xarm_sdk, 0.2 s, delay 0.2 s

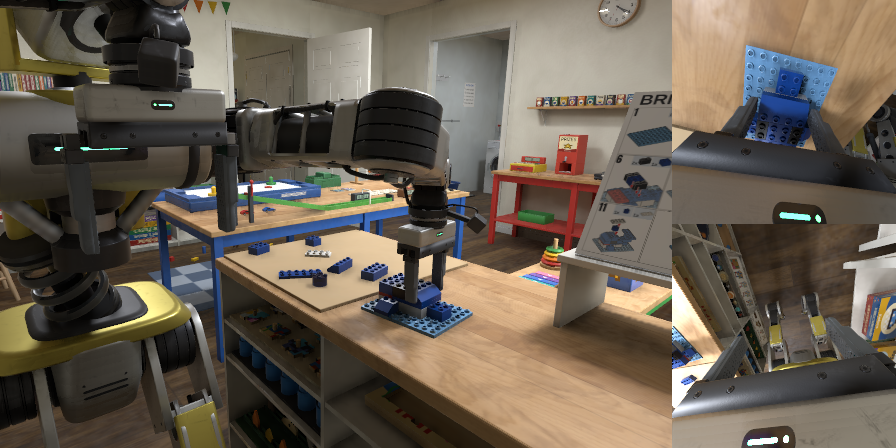R 278 20 1049, 0 0 -100, 0 -100 0, 110. L 203 489 851, 1 0 -100, 10 -100 0, 71. Base. Camera 676 -103 1144, -75 61 -23, 63 78 1
right.set_servo_cartesian([278.4, 19.6, 1049.0, -180.0, 0.0, 0.0])
right.set_gripper_position(850)
left.set_servo_cartesian([203.0, 488.7, 850.6, -179.8, -0.4, 5.5])
left.set_gripper_position(545)
base.move(0.0, 0.0, 0.0)

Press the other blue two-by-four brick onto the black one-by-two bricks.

right.set_servo_cartesian([278.4, 19.5, 1048.6, -180.0, 0.0, 0.0])
left.set_servo_cartesian([164.1, 500.7, 906.6, -180.2, -0.2, 7.2])
left.set_gripper_position(630)
base.move(-0.2, 0.0, 0.0)
